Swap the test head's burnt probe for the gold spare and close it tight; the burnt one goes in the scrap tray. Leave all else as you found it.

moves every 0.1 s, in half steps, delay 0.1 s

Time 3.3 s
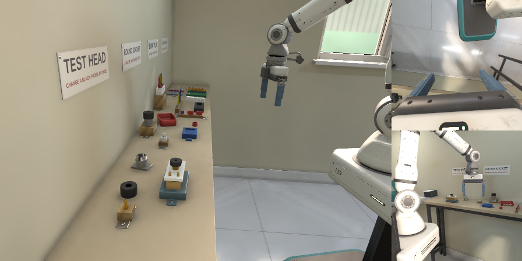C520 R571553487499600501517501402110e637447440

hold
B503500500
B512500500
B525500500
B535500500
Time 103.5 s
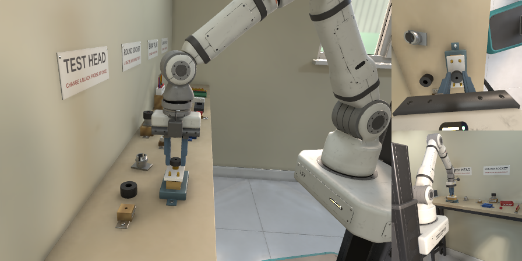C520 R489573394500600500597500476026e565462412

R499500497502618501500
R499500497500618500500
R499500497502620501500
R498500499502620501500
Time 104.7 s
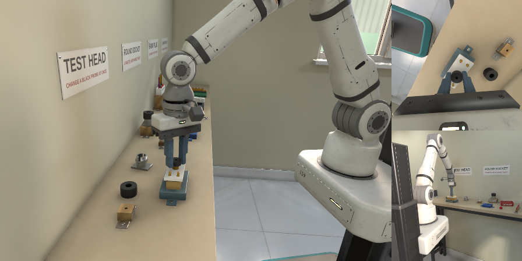C520 R489573394500600500408500461026e565462412

R500500500503620499500
R500500500503620499500
R500500500502618501500
R500500500502618501500
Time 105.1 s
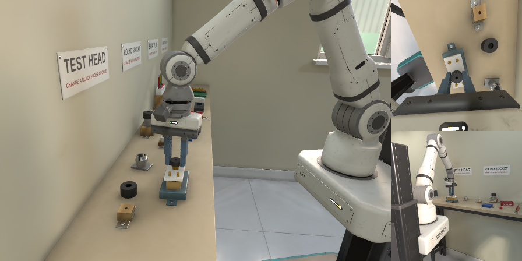C520 R489573394500600500410500543026e565462412

R500500500502616501500
R500500500502582501500
hold
R500498500500508500500
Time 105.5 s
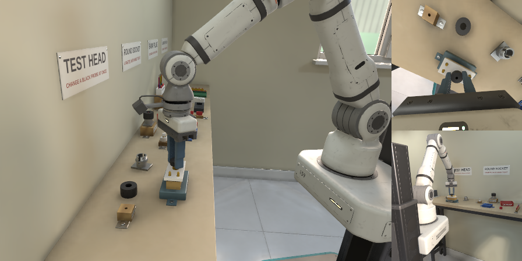C520 R489573394500600500455500589026e564462412

hold
hold
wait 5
R500496500500500500510
R500496500500500500508
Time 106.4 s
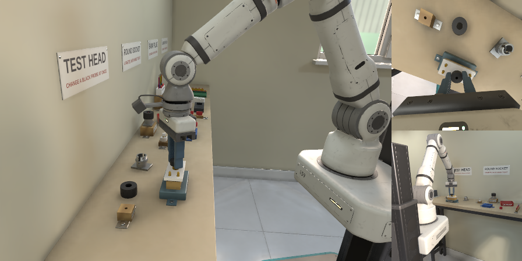C520 R489573394500600500456500590026e564462412

hold
hold
R500502500501482498500
R500502500500440500500
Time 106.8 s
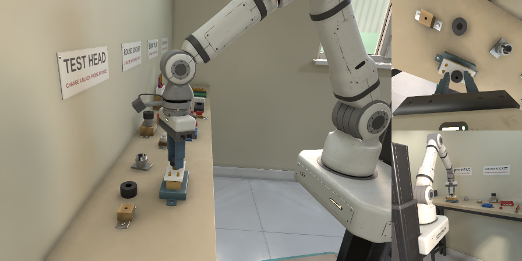C520 R489573394500600500453500588034e564462412

R500500500500402500500
R502498501500384500500
R502500501500382500500
R500500500498382499500
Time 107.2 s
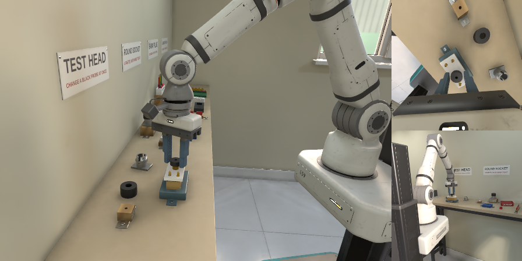C520 R489573394500600500405500533034e565462412

R500500500498382499500
R500500500498382499500
R502500501500380500500
R500498500500380500500
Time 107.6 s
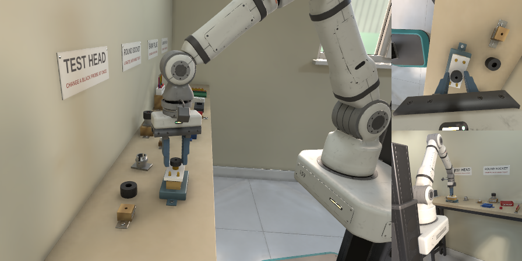C520 R489573394500600500412500452034e565462412

R500498500500382500500
R500500500498382499500
R500500500498382499500
R500500500500382500500
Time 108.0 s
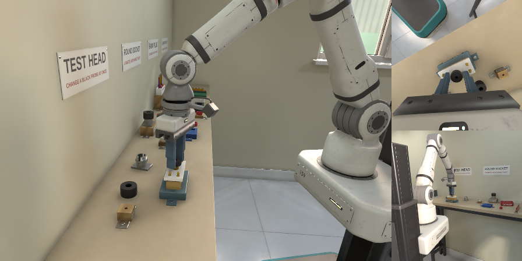C520 R489573394500600500477499403034e565462412

R500500500500382500500
R503500499500382500500
R500500500500382500500
R500498500500382500500
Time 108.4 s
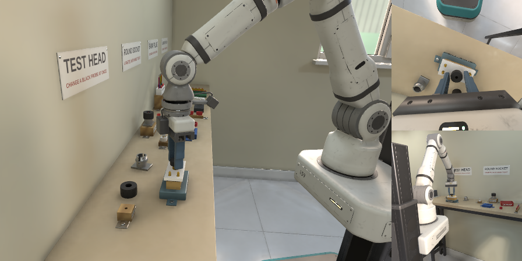C520 R489573394500600500556500417034e565462412

R500498500501382498500
R500500500501380498500
R500500500498380499500
R500500500498382499500
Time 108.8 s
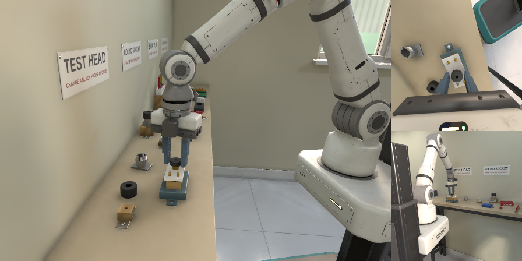C520 R489573393500600500599500487034e564462412

R502498501498382499500
R500500500500382500500
R500500500500382500500
R500500500498382499500
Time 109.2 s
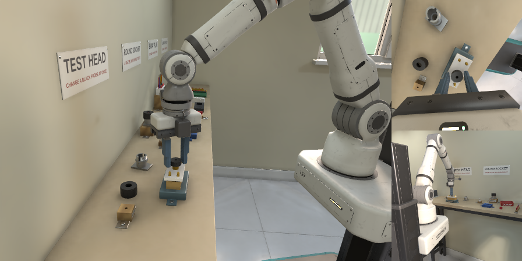C520 R489573394500600500577500564034e564462412

R500500500498382499500
R500500500498382499500
R502498501500398500500
R500498500500440500500
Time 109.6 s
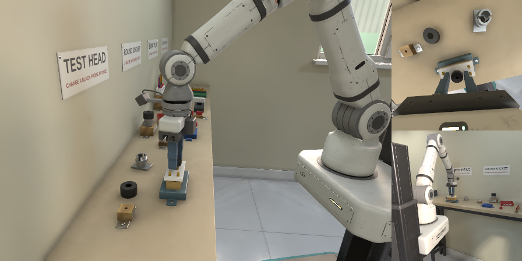C520 R489573394500600500508500600034e564462412

hold
R500500500
R502500501500502500482
hold
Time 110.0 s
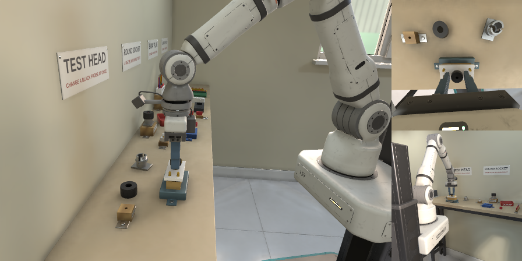C520 R489573394500600500499500600032e565462412

R500500500
hold
R500500500500516500500
R500500500500560500500
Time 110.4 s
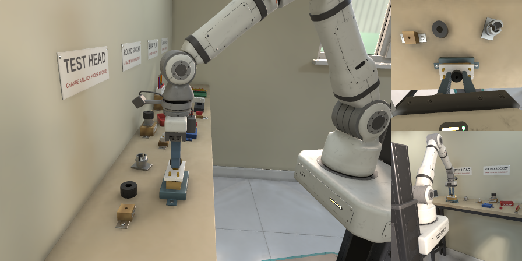C520 R489573394500600500502500600027e565462412

R500500500500598500500
R500500500502616501500
R500500500502618501500
R500500500502618501500
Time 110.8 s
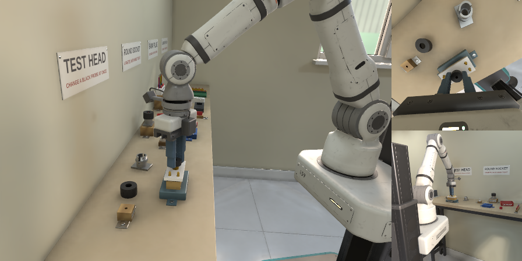C520 R489573394500600500570500572027e565462412

R500500500502618501500
R500500500502618501500
R500500500502618501500
R500500500503618499500
